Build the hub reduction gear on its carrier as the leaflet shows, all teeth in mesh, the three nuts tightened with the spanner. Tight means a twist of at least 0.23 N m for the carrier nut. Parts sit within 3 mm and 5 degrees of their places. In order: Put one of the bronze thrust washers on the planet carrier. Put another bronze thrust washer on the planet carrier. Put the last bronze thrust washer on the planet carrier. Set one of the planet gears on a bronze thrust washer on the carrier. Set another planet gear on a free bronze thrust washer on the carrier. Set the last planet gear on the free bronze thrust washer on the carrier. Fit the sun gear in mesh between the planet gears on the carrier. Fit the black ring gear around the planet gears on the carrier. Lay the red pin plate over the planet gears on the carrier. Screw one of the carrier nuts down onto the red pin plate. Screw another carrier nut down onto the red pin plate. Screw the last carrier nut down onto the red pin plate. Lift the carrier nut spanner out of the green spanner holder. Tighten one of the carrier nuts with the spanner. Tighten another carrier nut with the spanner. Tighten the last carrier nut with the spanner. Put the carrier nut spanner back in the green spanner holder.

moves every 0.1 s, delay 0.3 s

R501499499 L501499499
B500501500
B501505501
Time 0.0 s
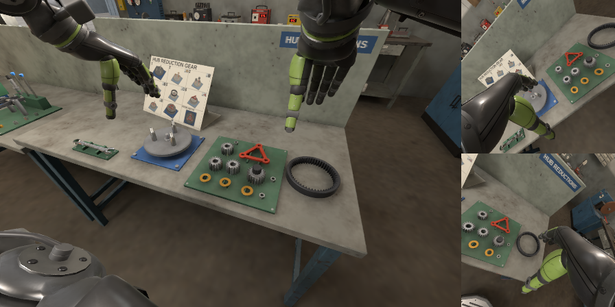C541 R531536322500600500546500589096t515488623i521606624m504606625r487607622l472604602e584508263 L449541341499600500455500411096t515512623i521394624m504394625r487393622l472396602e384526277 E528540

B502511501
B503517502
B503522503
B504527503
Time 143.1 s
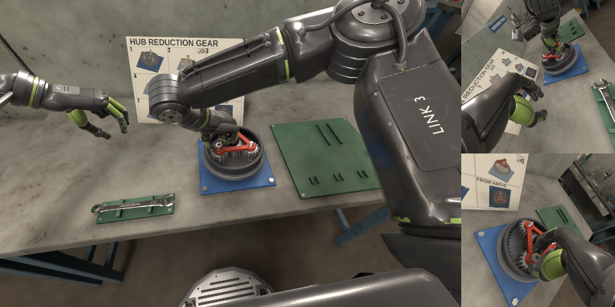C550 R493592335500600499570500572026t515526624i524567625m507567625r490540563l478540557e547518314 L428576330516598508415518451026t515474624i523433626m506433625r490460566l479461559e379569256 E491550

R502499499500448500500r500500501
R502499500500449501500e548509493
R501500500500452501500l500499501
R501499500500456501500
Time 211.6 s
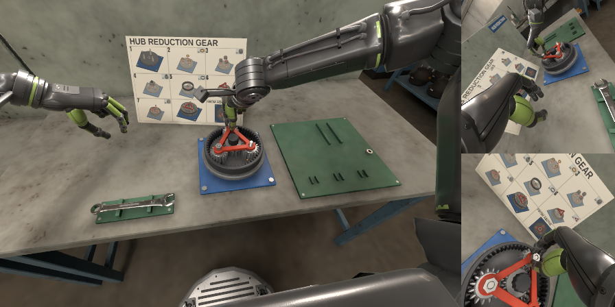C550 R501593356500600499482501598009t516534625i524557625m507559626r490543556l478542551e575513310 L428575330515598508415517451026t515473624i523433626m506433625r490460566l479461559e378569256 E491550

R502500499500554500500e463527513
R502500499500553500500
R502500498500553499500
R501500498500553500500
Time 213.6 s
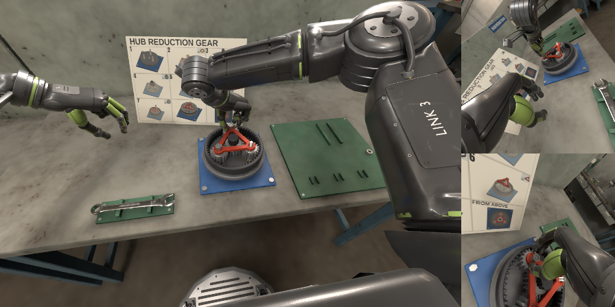C550 R501593356500600500565500576027t515527624i524567625m507570625r490541564l479539558e553523317 L428575330516598508415518451026t515473624i523433626m506433625r490460566l479461559e378569256 E491550

R502499499500448501500e543507491
R502500499500450501500
R501499500500454501500
R501499500499460501500e522510494
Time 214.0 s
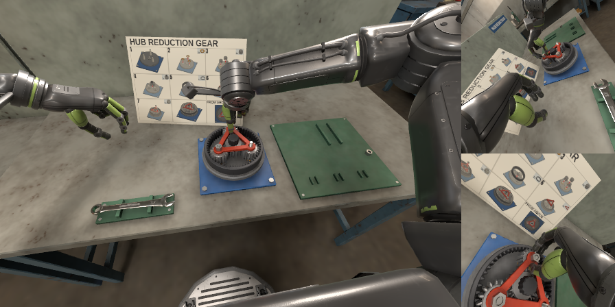C550 R501593356501600499491501600026t515526625i524567625m506568625r490540566l479539559e573523314 L428576330516598508415518450026t515473624i523433626m506433625r490460566l479461559e378569256 E491550

R501500501499464501500
R501500501499465501500t500499499
R501500500500465501500e503517503
R502499500500465501500
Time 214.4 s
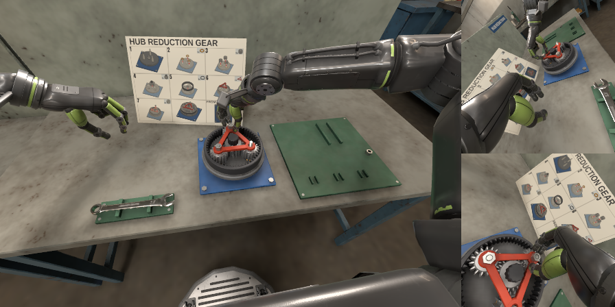C550 R501593356501600500431501573026t515527625i524567625m506568625r490540566l479539559e586527311 L427575330515598508415518450026t515473624i523433626m506433625r490460566l479461559e378569256 E491550

R501499500500464500500
R501500499500460500500
R500499499500456500500e476522512
R500499499500452500500
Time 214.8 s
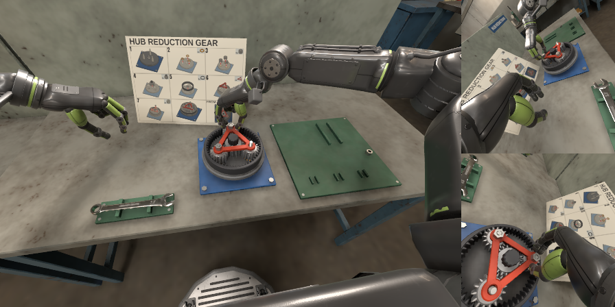C550 R501593356501600500404501529026t515526624i524567625m506568625r490540566l479539559e588534312 L427575330515598508415518450026t515473624i523433626m506433625r490460566l479461559e378569256 E491550

R500499499500448501500e453510514
R501500499500447500500
R501499499500447500500
R500500498500451499500
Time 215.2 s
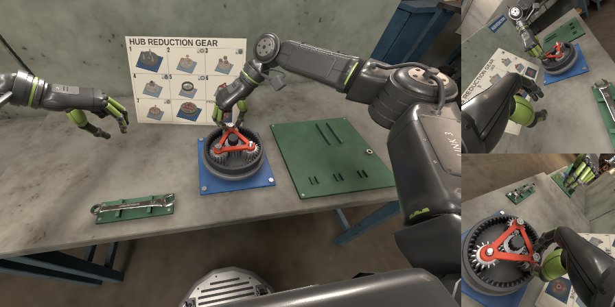C550 R501593356501600500407501462027t515526624i524567625m506568625r490540566l479539559e578544317 L427576330515598508415517450026t515473624i523433626m506433625r490460566l479461559e378569256 E491550

R500499498500456499500
R502499498501465499500t500504500i500496500m500495500e446494495
R502499498501482499500
R503498500501497498500i500496500
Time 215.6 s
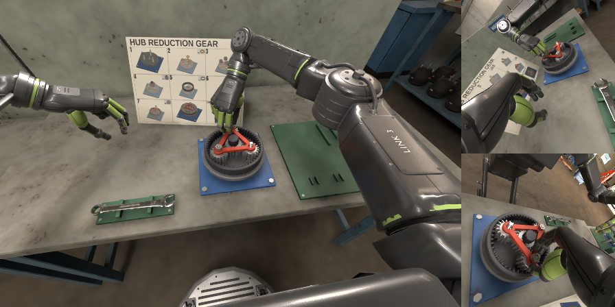C550 R501594356499600499458499409026t515526624i524567625m506568625r490540566l479539559e553546320 L428576330515598508415517450026t515473624i523433626m506433625r490460566l479461559e378570255 E491550

R503499500501502499500t500503500i500496500m500496500
R502500499501502499500t500503500i500496500m500495500
Ri500495500
Rt500503500i500495500m500495500
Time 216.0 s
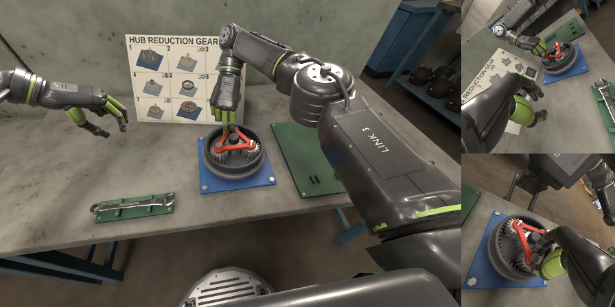C550 R501592356500600499480500402018t515529624i524563625m506563625r490540566l479539559e540543319 L428574330515598508415518451026t515473624i523433626m506433625r490460566l479461559e379569256 E491550

Rt500499500i499499500m499500500
Rt500504499i499499499m500499499r500500499
R502499499500508500500t501508497i499497498m500498498r500500497l500500498
R502499499500528500500t501511497i499495498m500495498l501500497
